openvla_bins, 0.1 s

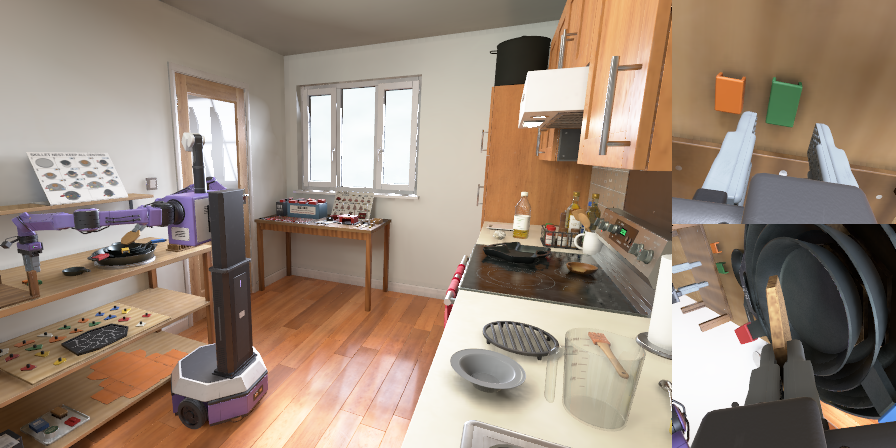R -1117 41 2024, -34 71 -62, 25 70 67, 7. L -1345 200 1607, 0 98 18, 91 8 -41, 42. Base. Camera 574, 0 -98 -19

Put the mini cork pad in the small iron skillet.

125 135 123 126 128 129 0 128 128 128 128 128 128 114 128 128 128
